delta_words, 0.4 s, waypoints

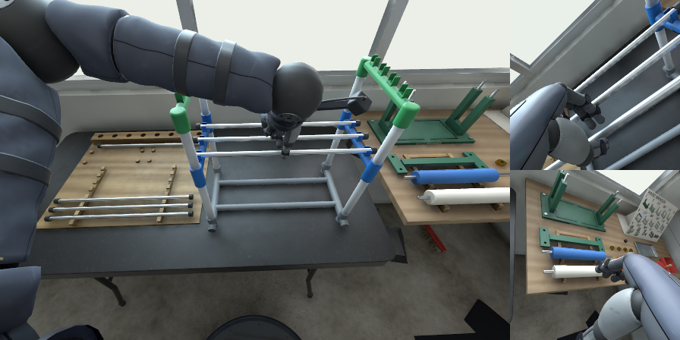R 470 267 208, 0 100 0, 56 0 83, 96, tips 15 -12 123, 21 106 124, 4 106 125, -13 107 122, -28 104 102. L 67 339 365, 0 100 0, 0 0 -100, 19, tips 15 -30 125, 24 -63 125, 6 -64 125, -10 -41 64, -22 -40 58. Base. Head 6 49. Camera 610, 0 75 66, 100 0 0

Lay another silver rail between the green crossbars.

R right 0 L left 29 up 122 away 1 tipaway 0 open 1t500500500i500501500m500500500r500501502l501500501 E501500
